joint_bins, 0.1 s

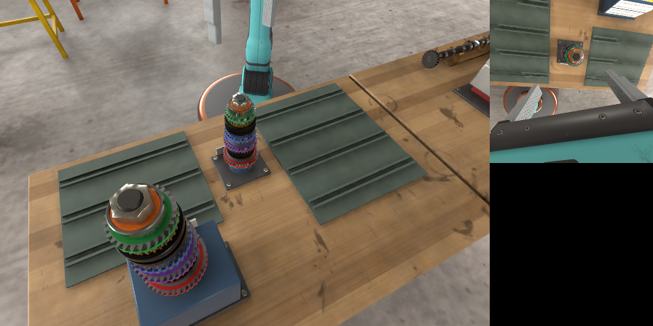R joints 27 2 72 0 96 129, 612 -275 339, 15 -7 -99, 40 -91 13, 110. Camera 1014 -424 559, -54 21 -82, 34 94 1

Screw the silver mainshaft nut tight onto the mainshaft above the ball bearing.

128 127 128 128 129 128 255
